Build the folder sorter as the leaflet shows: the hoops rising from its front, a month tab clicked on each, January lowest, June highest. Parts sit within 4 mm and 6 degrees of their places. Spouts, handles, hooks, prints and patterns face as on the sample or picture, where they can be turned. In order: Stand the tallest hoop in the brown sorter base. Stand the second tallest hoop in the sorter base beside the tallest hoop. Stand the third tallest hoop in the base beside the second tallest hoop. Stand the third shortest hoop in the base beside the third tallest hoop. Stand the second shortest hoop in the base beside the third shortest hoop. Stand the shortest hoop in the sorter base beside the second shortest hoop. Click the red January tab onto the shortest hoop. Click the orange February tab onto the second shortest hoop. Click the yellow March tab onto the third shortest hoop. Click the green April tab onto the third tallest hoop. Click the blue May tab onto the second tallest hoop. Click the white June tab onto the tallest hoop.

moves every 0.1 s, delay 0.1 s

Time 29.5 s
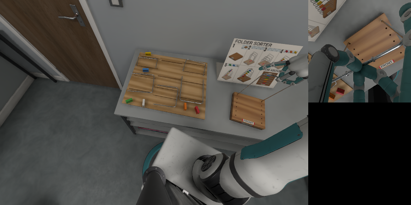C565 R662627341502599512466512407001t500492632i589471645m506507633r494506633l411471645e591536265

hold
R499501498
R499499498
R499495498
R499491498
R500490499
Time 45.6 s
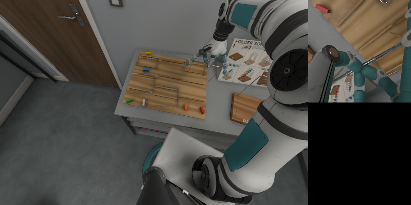C565 R577627361500600491542509591002t500493632i599468640m506508634r494508634l410470644e565532270

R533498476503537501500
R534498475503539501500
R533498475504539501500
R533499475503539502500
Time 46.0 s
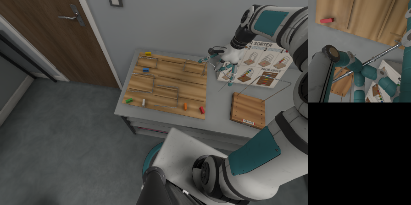C565 R591627351494600498584506553002t500493632i599468640m506508634r494508634l410470645e568529261

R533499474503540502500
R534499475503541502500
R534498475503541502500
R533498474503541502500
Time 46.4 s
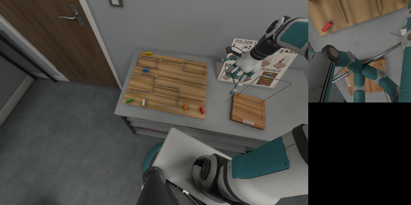C565 R604627342491599506600509502002t500493632i599468640m506508634r494508634l410470645e569527254

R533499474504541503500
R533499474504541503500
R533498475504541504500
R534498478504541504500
